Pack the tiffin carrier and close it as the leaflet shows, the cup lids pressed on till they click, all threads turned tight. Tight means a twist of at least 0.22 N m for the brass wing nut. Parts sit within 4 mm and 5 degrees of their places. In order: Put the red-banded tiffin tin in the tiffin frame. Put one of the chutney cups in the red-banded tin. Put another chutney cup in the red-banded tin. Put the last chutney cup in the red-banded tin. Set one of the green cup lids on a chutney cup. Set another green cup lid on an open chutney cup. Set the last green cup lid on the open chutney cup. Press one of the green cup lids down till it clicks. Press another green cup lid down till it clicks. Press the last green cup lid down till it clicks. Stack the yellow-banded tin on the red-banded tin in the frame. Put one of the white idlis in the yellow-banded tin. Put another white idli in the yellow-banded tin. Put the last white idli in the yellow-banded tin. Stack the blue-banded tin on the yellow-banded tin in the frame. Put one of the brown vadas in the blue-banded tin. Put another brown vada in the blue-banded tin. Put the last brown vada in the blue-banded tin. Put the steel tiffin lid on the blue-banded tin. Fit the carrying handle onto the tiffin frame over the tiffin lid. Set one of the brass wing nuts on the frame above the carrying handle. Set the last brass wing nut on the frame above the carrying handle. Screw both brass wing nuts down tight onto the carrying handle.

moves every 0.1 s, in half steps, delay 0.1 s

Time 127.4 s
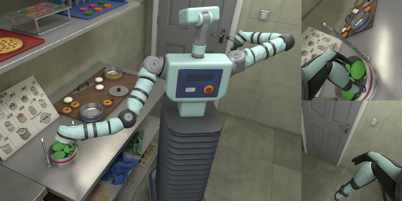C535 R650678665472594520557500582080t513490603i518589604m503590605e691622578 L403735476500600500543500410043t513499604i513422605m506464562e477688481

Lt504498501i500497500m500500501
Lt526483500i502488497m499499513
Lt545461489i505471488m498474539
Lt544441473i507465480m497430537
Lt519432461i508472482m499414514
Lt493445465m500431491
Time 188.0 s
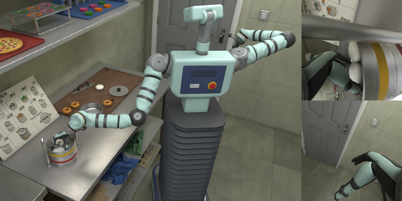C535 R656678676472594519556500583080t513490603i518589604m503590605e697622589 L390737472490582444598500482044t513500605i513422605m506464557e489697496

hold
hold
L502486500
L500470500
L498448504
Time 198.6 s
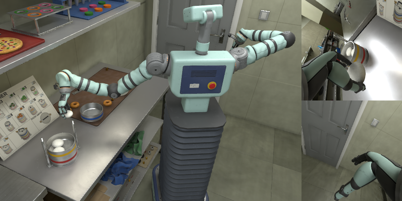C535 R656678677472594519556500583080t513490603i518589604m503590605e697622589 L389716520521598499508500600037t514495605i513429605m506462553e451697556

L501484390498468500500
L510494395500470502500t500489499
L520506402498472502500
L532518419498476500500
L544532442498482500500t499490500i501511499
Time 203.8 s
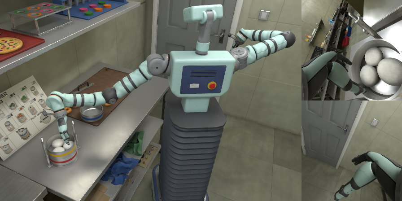C535 R656678676472594519556500583080t513490603i518589604m503590605e697622589 L400724482520598507467500594045t513500604i512422605m506464562e450692534

Lt500508500i504491500m498475538
Lt500509499i505491499m498454539
Lt500507499m499454526
Lm500468509
Lm500483500
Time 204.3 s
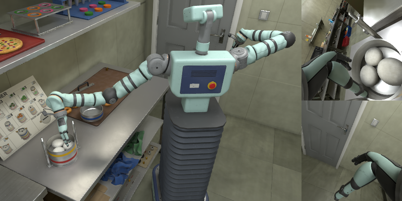C535 R656678676472594519556500583080t513490603i518589604m503590605e697622589 L400724482520598507467500594077t513509604i517411604m503428605e450692534

Lm500491499
hold
Lt500493501i500503501m500502499
L500486500t500487501i500508501m500509500
L498472504t500484501i500511501m500512500
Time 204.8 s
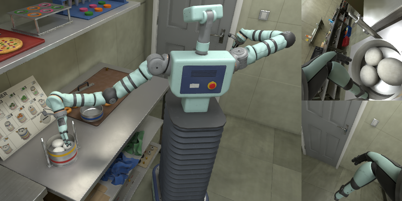C535 R656678677472594519556500583080t513490603i518589604m503590605e697622589 L400724482520598507467500594081t513509603i518411604m503411605e450692534

L491452517498504500500t500487500i500512500m500512500
L480438532496508502500t500488500i500511500m500512500
L472440556494512502500t500486500i500511500m500512500
L468454581492516503500t500491500i500512500m500512500e490500551
L476474598488518503500t500494500i500511500m500510500e505520560
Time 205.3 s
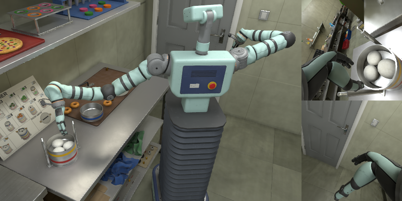C535 R656678676472594519556500583080t513490603i518589604m503590605e697622589 L396712489519598503472502596048t513489605i518428605m503429605e447689540

L486492605488520505500t500497500i500505500m500505500
L499506608488524505500t500501500i500501500m500501500
L511516607488524505500t500495499i500503499m500501499
L521520607488524505500t500499500i500502500m500502500
L526522604490524505500t500498500i500502500m500501500e556552550
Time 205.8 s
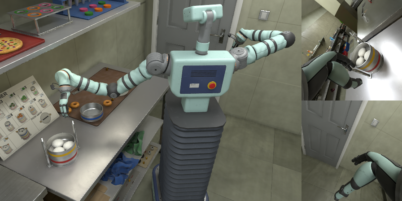C535 R656678677472594519556500583080t513490603i518589604m503590605e697622589 L393710517513598488492513599033t513483604i518438605m503438605e453699559

L532524602495520506500t500495499i500504500m500503500e558546546
L538524599496518506500t500501500i499500500m500501500
L538522597498518504500i500499500
L538520599500516504500i500498500m500499500
L540518599500514506500
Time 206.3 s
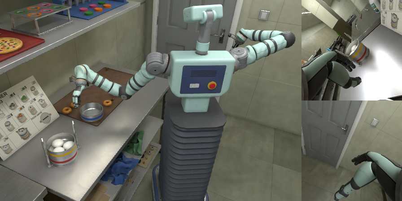C535 R656678677472594519556500583080t513490603i518589604m503590605e697622589 L401717546504598480511520597028t513481604i517440605m503440605e469711573

L538518597500514506500e553516540
L538520597498514504500e549512536
L538524593498512504500e549506536
L534528579500508504500e545504531
L531534562500504502500
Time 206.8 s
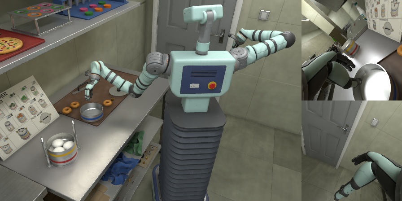C535 R656678677472594519556500583080t513490603i518589604m503590605e697622589 L411723574495597478523522595030t513482604i518439605m503439605e484714584

L523528540
L514518521
L507508507
hold
hold
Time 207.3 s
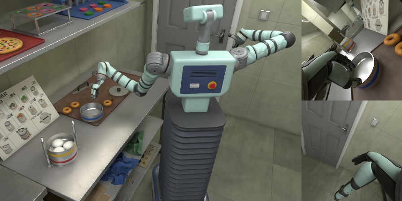C535 R656678677472594519556500583080t513490603i518589604m503590605e697622589 L417729585494597478525523594030t513482604i518439605m503439605e490715588

hold
hold
L498500496
hold
L498498496
hold
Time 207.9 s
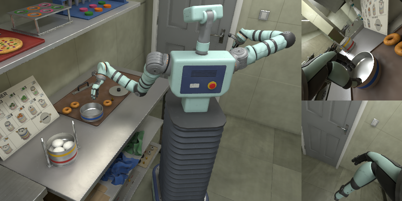C535 R656678677472594519556500583080t513490603i518589604m503590605e697622589 L416730584494597478525523594030t513482604i518439605m503439605e490715588

hold
hold
L500508498
L500522498
L500540498
L500552498
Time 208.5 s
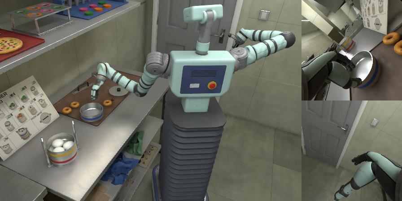C535 R656678677472594519556500583080t513490603i518589604m503590605e697622589 L416732584494597478525523594030t513482604i518439605m503439605e491715588

L500548498
L500538498
L500526498
L502514498
L502506498e497502490
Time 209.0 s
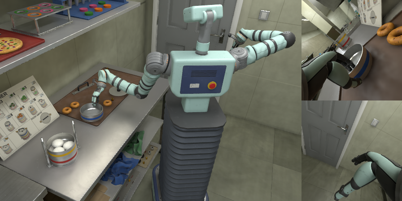C535 R656678677472594519556500583080t513490603i518589604m503590605e697622589 L416744584494597478525523594030t513482604i518439605m503439605e492717585

L500500498
hold
Lt500497500i500502500m500502500
Lt500495500i500505500m500504500
Lm500504500
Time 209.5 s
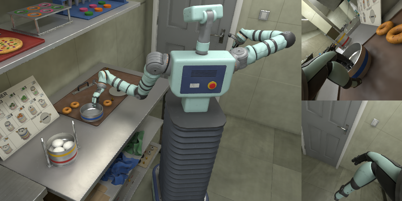C535 R656678677472594519556500583080t513490603i518589604m503590605e697622589 L416745584494597478525523594028t513481604i518440605m503440605e491717583

Lt500496500i500505500m500505500
Lt500496500i500505500m500505500
Li500505500
Lt500497500i500505500m500505500
Lt500497500i500505500m500505500
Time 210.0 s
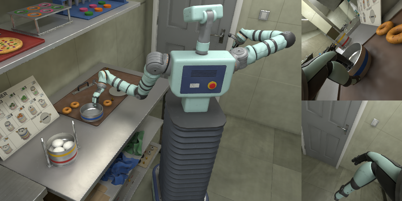C535 R656678677472594519556500583080t513490603i518589604m503590605e697622589 L416745584494597478525523594015t513475604i518448605m503447605e491717583

Lt500496500i500505500m500505500
Lt500496500i500505500m500505500
Lt500496500i500505500m500505500
Lt500496500i500506500m500505500
Lt500496500m500505500
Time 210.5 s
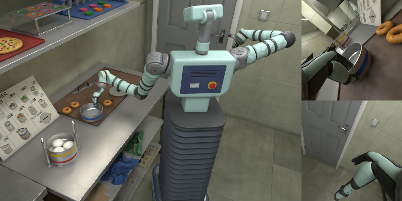C535 R656678677472594519556500583080t513490603i518589604m503590605e697622589 L416745584494597478525523594003t513470604i518454606m503454605e491717583

Lt500496500
Lt501486494i499511495m500504497
Lt504471484i498521489m501509494
Lt506461473i497527482m501513491
Lt506463475i497526483
Li497527483m500513492
Lm500514492
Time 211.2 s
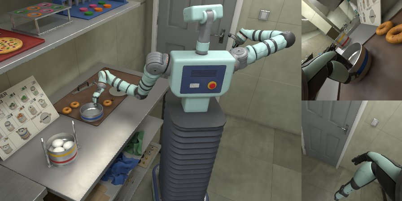C535 R656678677472594519556500583080t513490603i518589604m503590605e697622589 L416745584494597478525523594000t513466603i518458605m504457605e491717583

hold
L500496498
L500486498
L500470498
L500446498
L498426494
L486412477
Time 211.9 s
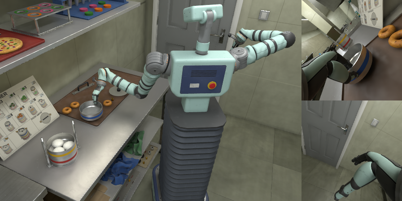C535 R656678677472594519556500583080t513490603i518589604m503590605e697622589 L416739584494598479525522594000t513466603i518457605m504457605e491716585

L475410458
L465422439496500500500e450492480
L458434425
L457440417496502500500
L457442415496504502500
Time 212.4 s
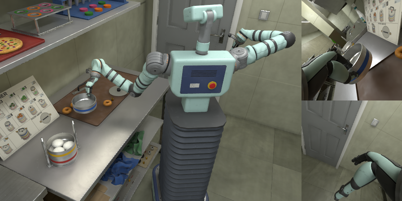C535 R656678677472594519556500583080t513490603i518589604m503590605e697622589 L409717571494597478525523594000t513466603i518457605m504457605e481713583

L459444415496504502500
L461444413494502502500
L461442415496498502500
L463442415496494500500
L467444410496490500500
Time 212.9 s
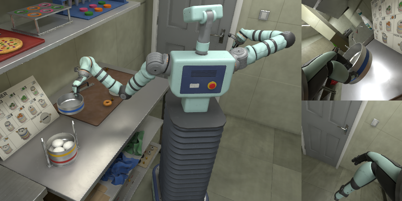C535 R656678677472594519556500583080t513490603i518589604m503590605e697622589 L397702548493597475526526593000t513466603i518457605m504457605e466709571

L473448408496488502500t506465477m500515490
L480456401496486502500
L490466396496486502500e473478434
L499478394494488502500
L505492393496490502500
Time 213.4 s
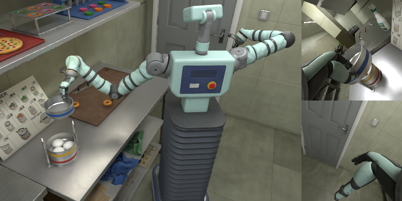C535 R656678677472594519556500583080t513490603i518589604m503590605e697622589 L390690521496596472515528595000t513466603i518457605m504457605e454700556

L508510405496492500500
L510522425496494500500
L510522449e519512458
L508516471e514510471
L505506488e507506487
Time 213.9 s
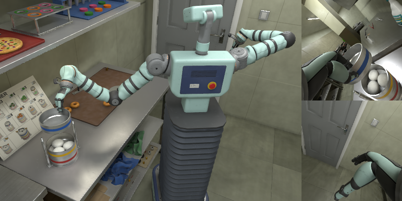C535 R656678676472594519556500583080t513490603i518589604m503590605e697622589 L392693498498595470509530595000t513466603i518457605m504457605e456701541

L502500498e504502496
hold
L502496500498498500500
L502496500
hold
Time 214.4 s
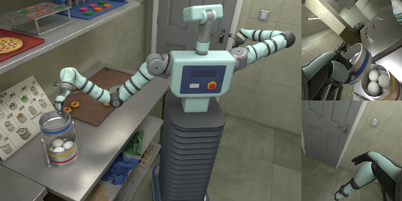C535 R656678677472594519556500583080t513490603i518589604m503590605e697622589 L392695497498595469508531595000t513466603i518457605m504457605e457702539

hold
hold
L502496502
L504496504
hold
hold
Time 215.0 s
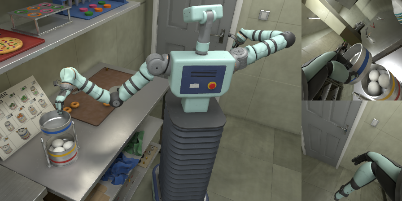C535 R656678677472594519556500583080t513490603i518589604m503590605e697622589 L392695497498595469508531595000t513466603i518457605m504457605e457702540

hold
L502506500
L502520498502500502500
L502540498
L502558500502502502500
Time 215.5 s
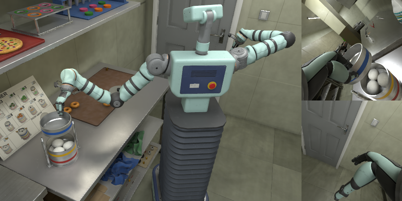C535 R656678677472594519556500583080t513490603i518589604m503590605e697622589 L392697497497595470508530595000t513466603i518457605m504457605e458703540

L500564500
L502560500e525520488
L502550500
R502498500 L502538500
L502524500
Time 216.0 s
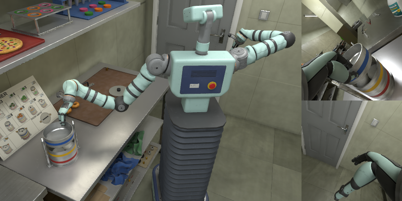C535 R656678677472594519556500583080t513490603i518589604m503590605e697622589 L392715497496596471508529595000t513466603i518457605m504457605e464709538

L502514500
hold
hold
hold
hold
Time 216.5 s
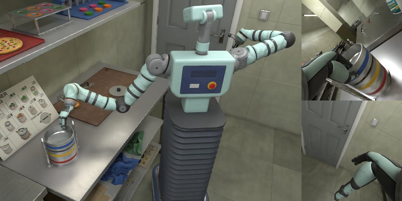C535 R656678677472594519556500583080t513490603i518589604m503590605e697622589 L392719497496596471508529595000t513466603i518457605m504457605e466710538

L500502500498498500500
L500506500
L500506500
L502506500t504473486i497522488m501511493
Lt501490496i499508497m500504498
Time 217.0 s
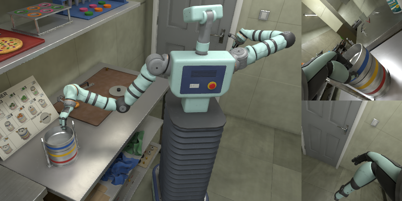C535 R656678677472594519556500583080t513490603i518589604m503590605e697622589 L392721497497596471507529595000t513466603i518457605m504457605e466710538

Lt500501500i500499500m501500500
Li500499500m502498500
Lt500501500i500498500m501498500
Lt500501500i500498500m500498500
Lt500505500i500493499m500494500
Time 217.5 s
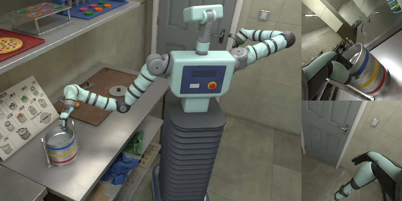C535 R656678677472594519556500583080t513490603i518589604m503590605e697622589 L392721497497595470507530595001t513469604i518455606m504455605e466710538

Lt500508500i500491499m500493500
Lt500506501i500493500
Lt500502500
hold
Lt500499500
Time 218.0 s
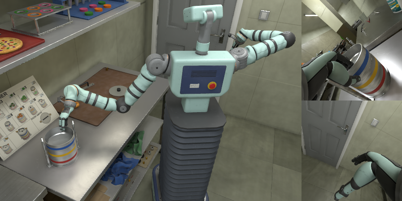C535 R656678677472594519556500583080t513490603i518589604m503590605e697622589 L392721497497595470507530595015t513475604i518446606m504447605e466710538

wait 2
L500490500
L500480500
L502468498
L502460498
L500464500
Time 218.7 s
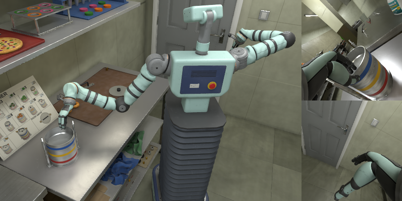C535 R656678677472594519556500583080t513490603i518589604m503590605e697622589 L392716497496595470507530595015t513475604i518446606m504447605e465709538

L500476500
L500488500
hold
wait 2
L502496500t500504501i500495501m500502498
Lt499514502i498483502m500512488
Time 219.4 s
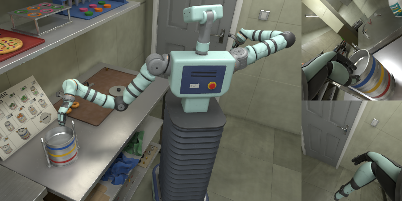C535 R656678677472594519556500583080t513490603i518589604m503590605e697622589 L392712497497595470507530595015t513475604i518446606m504447605e463708539

Lt500527501i497472500m501517472
Lt500531498i496470497m502512466
Lt500524497i496479496m501504471
Lt500514497m500500484
Lm500501493
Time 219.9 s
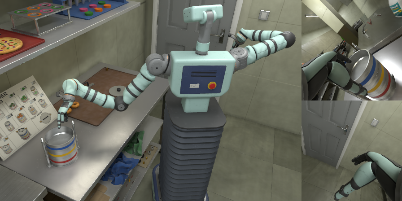C535 R656678677472594519556500583080t513490603i518589604m503590605e697622589 L392712497497595470507530595056t512507604i514412604m505463568e463708539

Lm500501496
Lt500494501i500503501
L500490506i500505501
L497484516e494496504
L493484539500502500500i500504501
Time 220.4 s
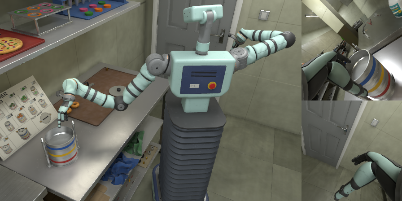C535 R656678677472594519556500583080t513490603i518589604m503590605e697622589 L392711498497595470507530595053t513505604i513415605m505464562e463708540

L489488561502506502500
L484496582504516506500
L483506594505526512500
L484514596507534515500e533526513
L483520594508540519500
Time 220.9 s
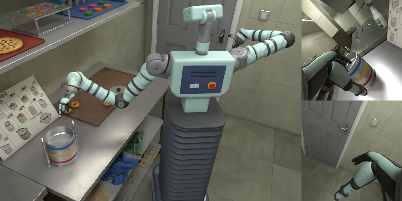C535 R656678677472594519556500583080t513490603i518589604m503590605e697622589 L388711519486596474520528594051t513504604i513417605m505464562e464710548

L483526590508544521500
L483530588510546521500
L485532589511550517500e537518465
L487532589511552511500e527510458
L487528589514552503500e513502467
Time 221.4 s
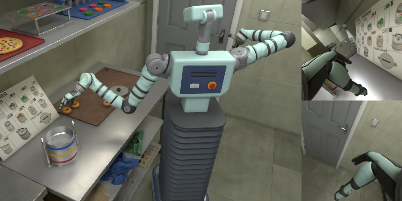C535 R656678677472594519556500583080t513490603i518589604m503590605e697622589 L382719545462592493554528579051t513504604i513417605m505464562e474716544

L489526591518552495500e500496480
L491526591519550488500e491492489
L491528591519548484500e482490495
L491530589519546486500e478488500
L491534585519542486500e478488502
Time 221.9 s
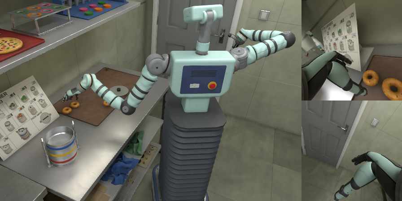C535 R656678677472594519556500583080t513490603i518589604m503590605e697622589 L380728572474594524586512549051t513504604i513417605m505464562e474715540

L494540573515534489500e480488504
L494542553511524493500
L495532535510516497500
L499520518506510498500
L500508506
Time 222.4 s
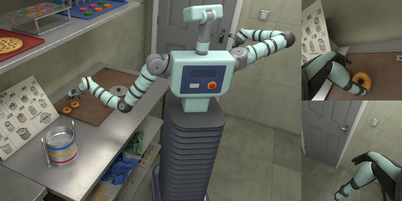C535 R656678677472594519556500583080t513490603i518589604m503590605e697622589 L378738589489592539596500527051t513504604i513417605m505464562e469713542

hold
hold
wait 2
L500498496
hold
L500496498
